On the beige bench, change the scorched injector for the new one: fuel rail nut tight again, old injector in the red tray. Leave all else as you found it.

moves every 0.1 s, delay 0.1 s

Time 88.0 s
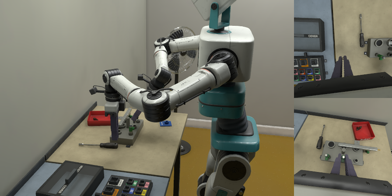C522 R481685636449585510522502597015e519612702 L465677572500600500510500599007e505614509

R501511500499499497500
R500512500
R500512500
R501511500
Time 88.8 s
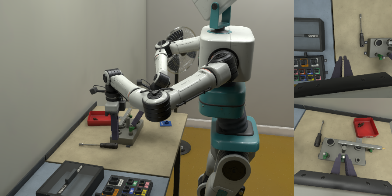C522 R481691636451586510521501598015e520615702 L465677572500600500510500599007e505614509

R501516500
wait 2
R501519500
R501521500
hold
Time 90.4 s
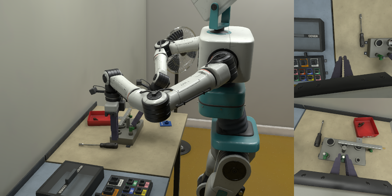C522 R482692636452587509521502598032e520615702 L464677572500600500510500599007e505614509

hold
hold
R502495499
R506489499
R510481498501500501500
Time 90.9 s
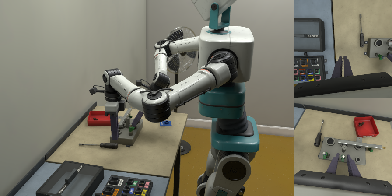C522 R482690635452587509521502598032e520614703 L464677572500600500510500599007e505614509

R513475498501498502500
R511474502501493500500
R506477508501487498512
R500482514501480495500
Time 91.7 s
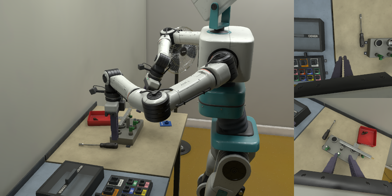C522 R485674644458590491477500597044e532598725 L464677572500600500510500599007e505614509

R490497528499475498500
R490499527499476499500
R491500526499477500500
R491502525498478501500
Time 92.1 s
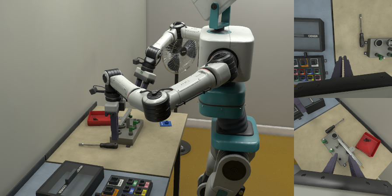C522 R481673655466591477447502585044e542596734 L465677572500600500510500599007e505614509

R491503524497478502500
R492505523497478502500
R493506522497478503500
R494508520497478504500
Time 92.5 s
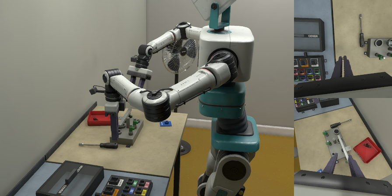C522 R477674667475589461420504560044e551599739 L465677572500600500510500599007e505614509

R494509519497479504500
R495510516496480504500
R496510512496482504500
R498508507497487503500
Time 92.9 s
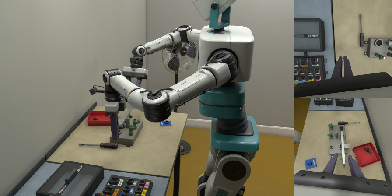C522 R475678675484585450406502533044e552605739 L464677572500600500510500599007e505614509

R499505504499492502500
R500503502500496501500
R500501501500498501500
hold
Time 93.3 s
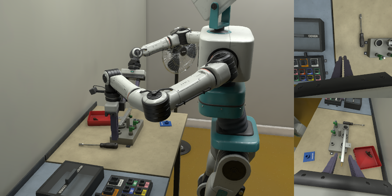C522 R474680676488583446403500523044e551606738 L465677572500600500510500599007e505614509

hold
R500501500
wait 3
R499503498500500500497
R499508494500500500494
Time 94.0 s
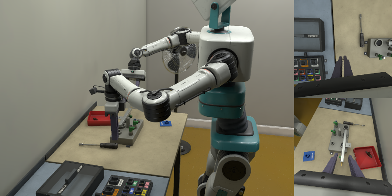C522 R474680676487583446403500523044e551606739 L465677572500600500510500599007e505614509

R498515490
R497520487
R497520487e489507492
R497517489e490504493
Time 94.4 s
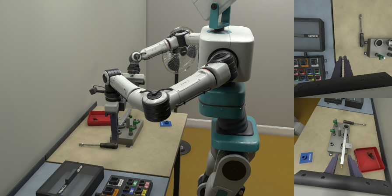C522 R473686672488583446403500522038e548609736 L465677572500600500510500599007e505614509

R498511493500500500500e493503495
R500505496e496503497
R500502499
R500501499
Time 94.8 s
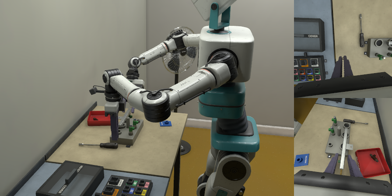C522 R473691669488584446402500522038e545611734 L464677572500600500510500599007e505614509

R500501499
R500501499
hold
hold
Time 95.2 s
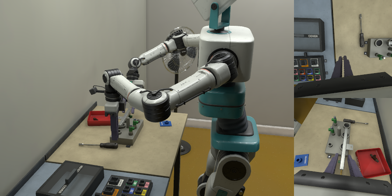C522 R472692668488583446403500522038e545611734 L465677572500600500510500599007e505614509

R500500500500500500462
hold
hold
hold
hold
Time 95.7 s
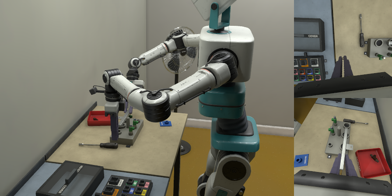C522 R472692668488583446403500522017e545611734 L465677572500600500510500599007e505614509

hold
R500499500
R500495500
R500489500
R499481500
R499477500
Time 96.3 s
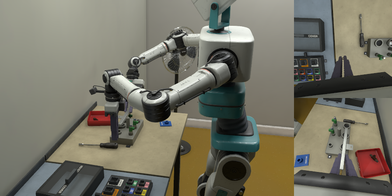C522 R473689668488584447403500522017e546609735 L464677572500600500510500599007e505614509

R500480501
R500487500
R500493499
R500496499
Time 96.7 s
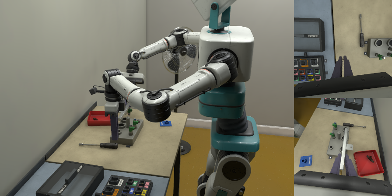C522 R472682669488584447403500522017e546606736 L464677572500600500510500599007e505614509

hold
hold
hold
R501494499
R502488497
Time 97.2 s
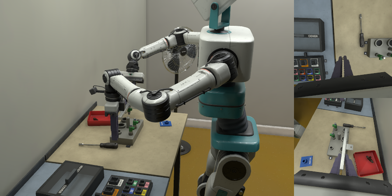C522 R472681668488584447403500522017e546606736 L464677572500600500510500599007e505614509

R506478491499500500500
R510473484
R517476473498499500500
R523484464
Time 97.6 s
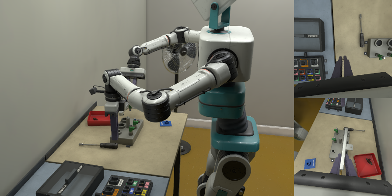C522 R475673665488584446403500523017e548603737 L464677572500600500510500599007e505614509

R523499466498500500500
R518511472497500500500
R511514483e495504496
R505510492e497500498
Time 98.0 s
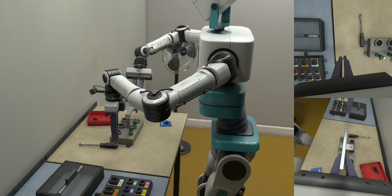C522 R484673650488582444402501522017e547603737 L465677572500600500510500599007e505614509

R502505497e499502499
hold
R500500500
hold
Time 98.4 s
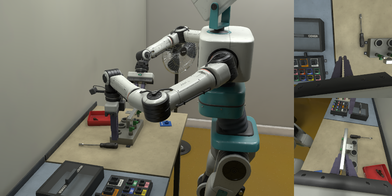C522 R485675648488582444402501522017e547603736 L464677572500600500510500599007e505614509

hold
hold
R500503500498500500500
R500505499497500500500
R500506499
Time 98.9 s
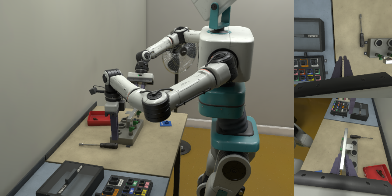C522 R485676648488581443402501522017e547604736 L464677572500600500510500599007e505614509

R500505499498500501500
R500506499
R500505500
R501504500
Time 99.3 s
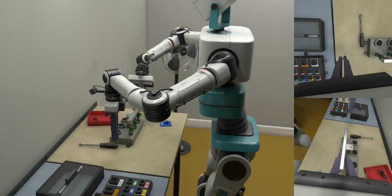C522 R485679648488580441402501522017e547606736 L464677572500600500510500599007e505614509

R501503500
R501503500
hold
hold
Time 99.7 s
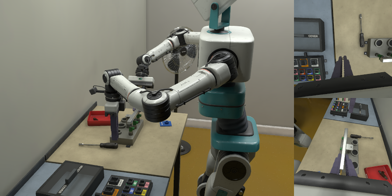C522 R485680648487580441402501522017e547607736 L464677572500600500510500599007e505614509

hold
R501502501
R501504502501500499500
R500506501502500499500
R500507501502500499500
R500506501502500499500
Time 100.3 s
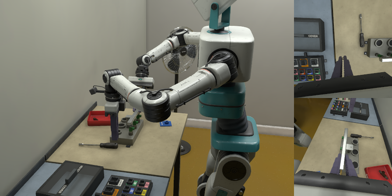C522 R485681648488580442402501522017e547607736 L465677572500600500510500599007e505614509

hold
hold
R501505502
R501508501
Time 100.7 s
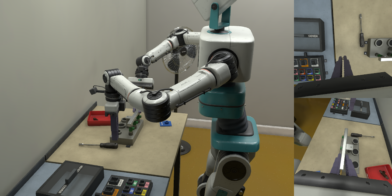C522 R485682648488581443402501522017e546607736 L465677572500600500510500599007e505614509

R500510501
R500512501
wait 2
R500514502501500499500
R500516502502500499500
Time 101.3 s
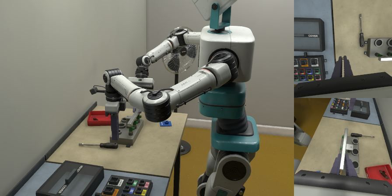C522 R485682648488581443402501522017e546607735 L465677572500600500510500599007e505614509

R500518502503500499500
R501520502503500499500
R501520502
hold
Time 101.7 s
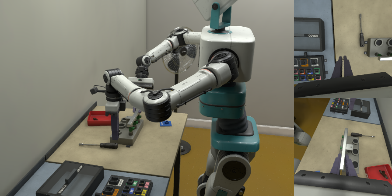C522 R485682648488582444402500522017e546607735 L465677572500600500510500599007e505614509

hold
R501516502
R501511502
R501506502
R501503501503500498519
R501502501
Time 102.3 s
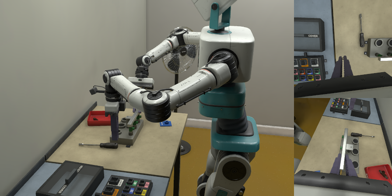C522 R485682648488582444402500522017e546606735 L465677572500600500510500599007e505614509

hold
R501502502
hold
hold
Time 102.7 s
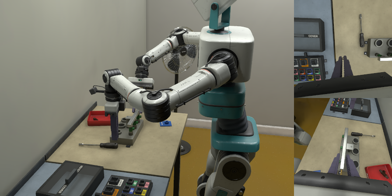C522 R485682648489583445402501522036e545606735 L464677572500600500510500599007e505614509

hold
R499500500500500500500
hold
hold
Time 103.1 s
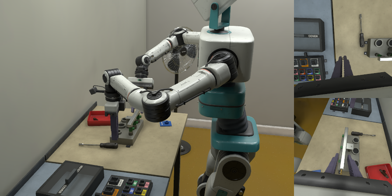C522 R485682648489583446402501522036e545606735 L464677572500600500510500599007e505614509

hold
R501496502 L501500504500498500500
R502490506 L502499511500494500500
R502482511499500500500 L503498521500488500500
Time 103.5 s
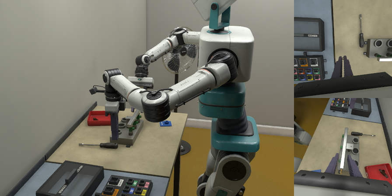C522 R485680649489583446402501522036e546605736 L465677574500600500506500600007e505614510

R503477516 L504497530500482500500
R505473522499500500500 L505496540500476500500
R506472528499500501508 L507495547500472500500
R508473535e528486515 L508494552500470500500
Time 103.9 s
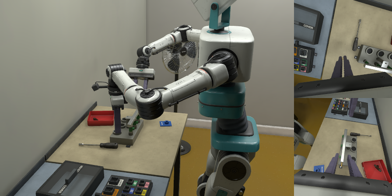C522 R487670657489583445402501522036e551602739 L467676588500600500478500598007e500616518

R509475540 L508494553500469500500
R509478537500500500500 L508495552500469500500
R507482531 L508495552500469501500
R504488521500500500500 L508494552500469501500
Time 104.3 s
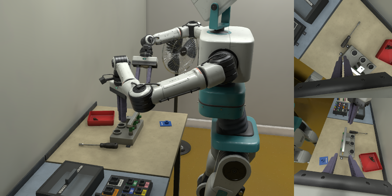C522 R491659674488582444402500522044e566597746 L471673613500600500432500574007e493618543

R502493512 L507494551500469500500
R501497505 L506496547501472500500
R501499503500500500500 L506499539501477500500
L504508526501484501500
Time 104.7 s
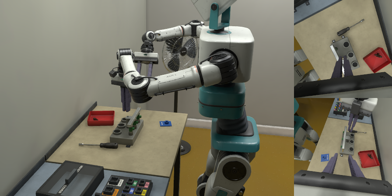C522 R492657678487582444402500522044e569597747 L474671633500600500409500540007e492618562

L502516515500491500500
L501520506500496500500
L500517502
L500511500
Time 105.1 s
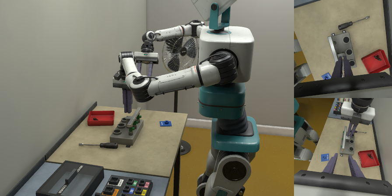C522 R492657678487582444402500522044e569597747 L475678638500600499405500532007e494620566

L500506499
L500503499
L500502500
hold
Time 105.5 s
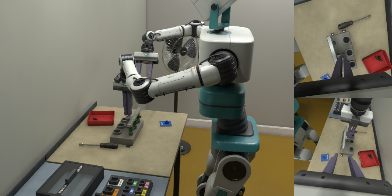C522 R492657678487582444402500522044e569597747 L474680637500600500405500532007e494622566

L500501500
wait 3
L499501500
L499502500
L500503500
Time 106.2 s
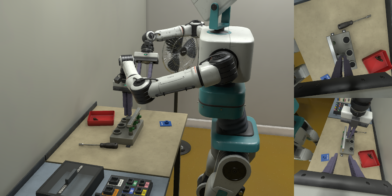C522 R492657678487582444402500522044e569597747 L474681637500600500405500532007e494622566

L500503500
L500503500
L500503500
hold
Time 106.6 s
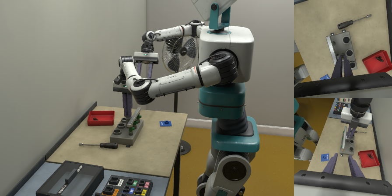C522 R492657678487582444402500522044e569597747 L474682637500600500405500532007e494622566

hold
L500502500500522500500
L500502500500544500500
L500502500500553500500
L500502500500554500500
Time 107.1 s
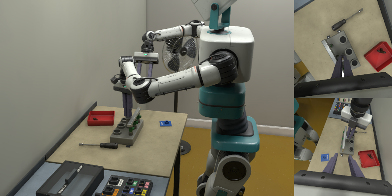C522 R492657678487582444402500522044e569597747 L474682637500600500426500568007e493620565

L499502500500554500500
L499502501500554500500
L499502501500554500500
L499502501500554500500
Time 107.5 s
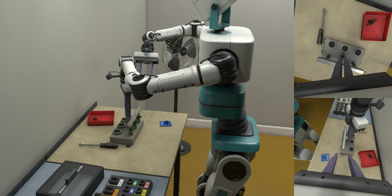C522 R492657678487582444402500522044e569597747 L474682637500600500488500599007e493617565

L500502501500555500500
L500502501501555500500
L500502501501554500500
L500502502500554500500
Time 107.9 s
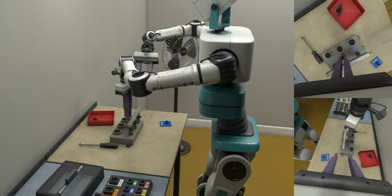C522 R492657678487582444402500522044e569597747 L474682637500600500563500578007e492614564

L500502502500554500500
L500502502500554500500
L500502502500555499500
L501502502500555499500
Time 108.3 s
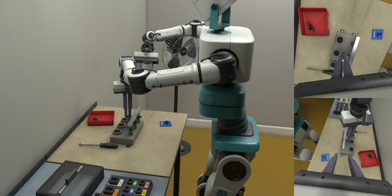C522 R492657678487582444402500522044e569597747 L474682637499600500600501509007e491612564

L501501502500555500500
L501501501500555500500
L501501501500554499500
L501501501500554499500
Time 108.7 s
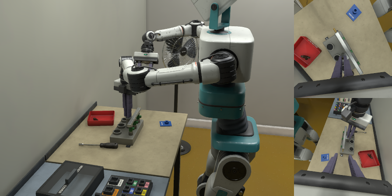C522 R492657678487582444402500522044e569597747 L474682637500600500568500427007e491609564

L501501501500554500500
L501501501500554500500
L501501501500554499500
L501500501500554499500
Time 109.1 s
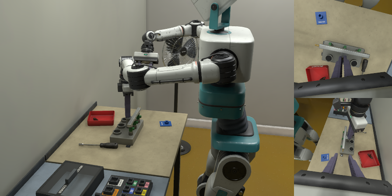C522 R492657678487582444402500522044e569597747 L474682637499600500504500400007e490608564

L501500500500554500500
L501500500500550500500
L501500500500532499500
R500500500
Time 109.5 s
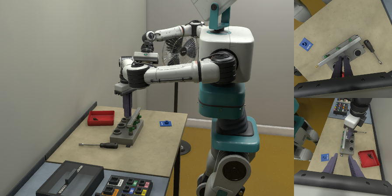C522 R492657678487582444402500522044e569597747 L474682637500600500428500431007e490607564

hold
hold
L501500500500500500510
L501500500500500500507
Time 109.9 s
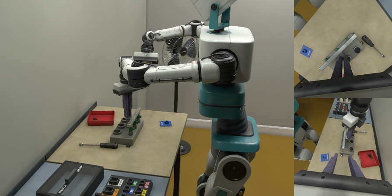C522 R492657678487582444402500522044e569597747 L474682637499600500425500434007e490606564

L500500500
hold
L499500500500496500500
L500500500500476500500
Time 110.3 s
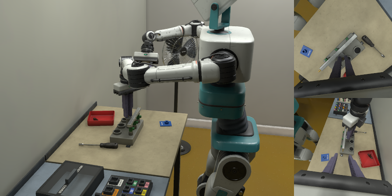C522 R492657678487582444402500522044e569597747 L474682637500600500426500433014e490607564

L500500500500454500500
L500500500500444500500
L500500500500442500500
L500500500500441499500
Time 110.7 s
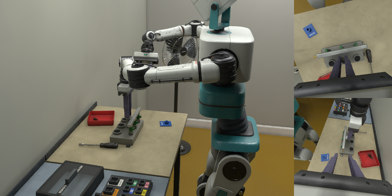C522 R492657678487582444402500522044e569597747 L474682637500600500493500400014e490608564

L500500500500441500500e501506501
L500500500500442500500
L500500500500442500500
L500500500500442500500
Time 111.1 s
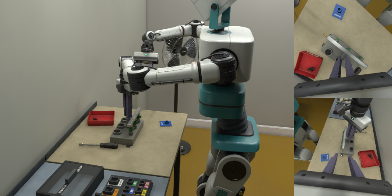C522 R492657678487582444402500522044e569597747 L474682637500600500573500431014e491610564

L500500501500442500500
L500500500500442500500
L500500500500442500500
L500500500500442500500
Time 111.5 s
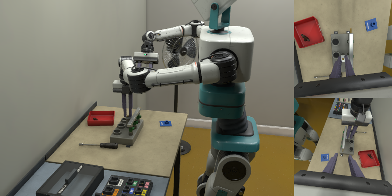C522 R492657678487582444402500522044e569597747 L474682637500600500599500511014e491611564

L500500500500442501500e502509500
L500501500500442501500
L500501500500442500500
L500500500500442500500
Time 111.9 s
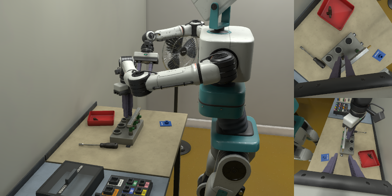C522 R492657678487582444402500522044e569597747 L474682637500600500564500577014e492614564

L500500500500442500500
L500500500500442500500
L500500500500442500500
L500500500500442500500
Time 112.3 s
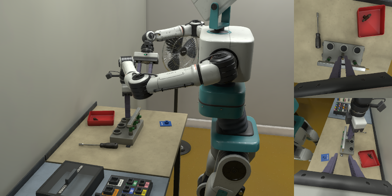C522 R492657678487582444402500522044e569597747 L474682637500600500472500596014e493618565

L500500500500442500500
L500500500500442500500
L501500500500446500486
L500500500500466500500
